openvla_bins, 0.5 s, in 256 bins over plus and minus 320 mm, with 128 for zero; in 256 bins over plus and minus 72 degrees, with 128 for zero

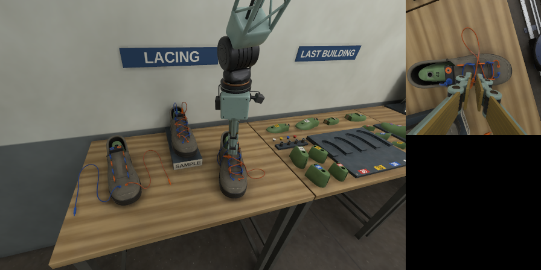R 112 47 693, 6 79 62, -17 62 -77, 11. Camera 585, 3 -82 -56

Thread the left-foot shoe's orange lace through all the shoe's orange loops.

115 132 133 132 110 124 35
